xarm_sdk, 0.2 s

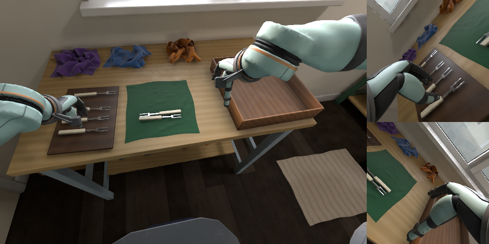R 487 -187 170, 0 0 -100, 100 0 0, 81, tips 13 -10 103, 18 89 104, 3 90 105. L 518 214 72, 0 -1 -100, -100 4 0, 28, tips 12 -19 105, 18 -60 106, 4 -59 105. Base. Camera 201 -15 488, 52 -14 -84, -18 -98 5
right.set_servo_cartesian([487.3, -186.6, 170.3, -179.9, 0.0, 90.0])
right.set_gripper_position(850)
right.move_thumb(12.6, -10.3, 103.3)
right.move_index(17.8, 89.0, 104.3)
right.move_middle(3.4, 89.6, 105.3)
left.set_servo_cartesian([518.5, 214.1, 71.5, -179.9, -0.3, -92.5])
left.set_gripper_position(293)
left.move_thumb(12.2, -19.3, 104.8)
left.move_index(17.9, -59.9, 105.7)
left.move_middle(3.6, -59.5, 105.3)
base.move(0.0, 0.0, 0.0)

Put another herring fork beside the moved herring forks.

right.set_servo_cartesian([487.5, -186.8, 170.2, -179.9, 0.0, 90.0])
left.set_servo_cartesian([515.3, 241.7, 64.9, -179.9, 0.1, -92.9])
left.set_gripper_position(296)
left.move_thumb(12.4, -19.8, 104.8)
left.move_index(17.9, -60.0, 105.7)
left.move_middle(3.6, -58.8, 105.3)
base.move(0.1, 0.1, 0.0)
